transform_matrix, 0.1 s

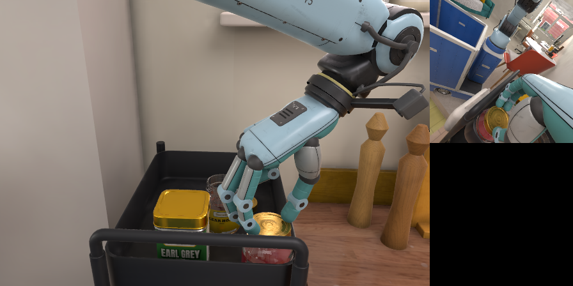R 198 -666 804, 2 1 -100, 33 94 2, 39, tips 12 30 146, 28 85 148, 4 89 148, -12 51 67, -26 49 61. Camera -78 -390 1069, 77 -51 -38, -55 -83 0
matrix: -0.943 0.333 0.019 0.198 0.333 0.943 0.010 -0.666 -0.015 0.016 -1.000 0.804; gripper: 0.039; thumb: 0.012 0.030 0.146; index: 0.028 0.085 0.148; middle: 0.004 0.089 0.148; ring: -0.012 0.051 0.067; little: -0.026 0.049 0.061

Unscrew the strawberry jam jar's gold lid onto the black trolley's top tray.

matrix: -0.940 0.341 0.019 0.197 0.341 0.940 0.010 -0.666 -0.015 0.016 -1.000 0.801; gripper: 0.025; thumb: 0.021 0.059 0.137; index: 0.027 0.067 0.144; middle: 0.006 0.070 0.143; little: -0.026 0.050 0.061
